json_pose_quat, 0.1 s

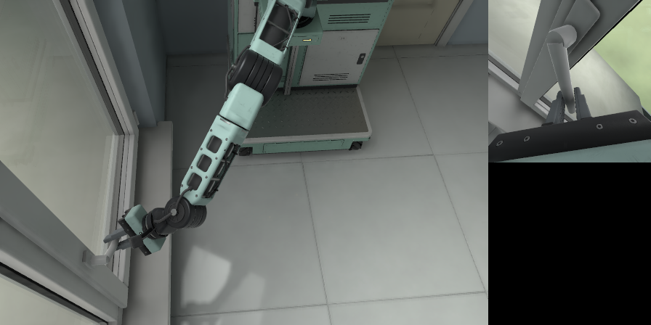R 844 -629 543, 8 -85 -52, -56 -47 68, 18. Camera 1182 -360 1482, -50 7 -86, 8 100 3
{"arm": {"position": [0.844, -0.629, 0.543], "rotation": [0.458, 0.839, -0.237, 0.177], "gripper": 0.018}}

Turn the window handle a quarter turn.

{"arm": {"position": [0.828, -0.637, 0.567], "rotation": [0.508, 0.835, -0.180, 0.114], "gripper": 0.000}}
